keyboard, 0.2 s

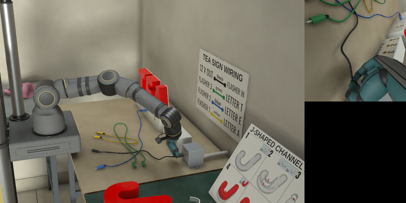R 120 805 1388, 38 90 -21, -23 31 92, 0, tips 15 30 90, 16 45 92, 6 37 56. Base. Camera 839, 1 37 93, 100 -2 0

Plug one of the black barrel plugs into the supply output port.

> d4 w2 q1
